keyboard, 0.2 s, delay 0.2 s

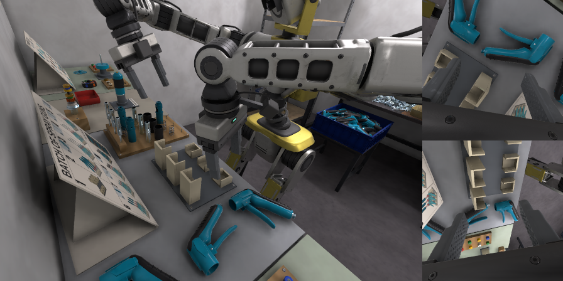R -137 208 547, 40 92 -5, 61 -22 76, 66. L 56 283 352, 19 98 4, -54 14 -83, 78. Base. Camera 497, 5 56 83, 100 -8 0

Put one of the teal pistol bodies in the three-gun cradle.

R> a4 f2 s34 i1 e7 l7 x15 L> a11 f37 s11 k2 q24 l4 x20
